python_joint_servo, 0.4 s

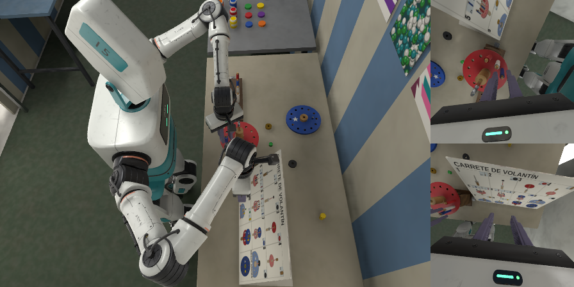R joints 134 55 -112 114 -62 94 60, 379 -249 315, 0 0 -100, -8 -100 0, 48. L joints 114 16 -106 114 109 -73 26, 339 18 193, -1 0 -100, -91 -42 1, 25. Torso joints 371. Base. Camera 358 -588 1226, -5 49 -87, 100 -4 -8
right.servo_j([2.332, 0.961, -1.951, 1.995, -1.089, 1.643, 1.047])
right.gripper.move(0.048)
left.servo_j([1.995, 0.275, -1.858, 1.982, 1.899, -1.269, 0.458])
left.gripper.move(0.025)
torso.move(0.371)
base.move(0.000, 0.000, 0.000)

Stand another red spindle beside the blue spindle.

right.servo_j([2.332, 0.960, -1.950, 1.994, -1.089, 1.643, 1.048])
left.servo_j([2.060, 0.368, -1.783, 2.001, 1.986, -1.368, 0.402])
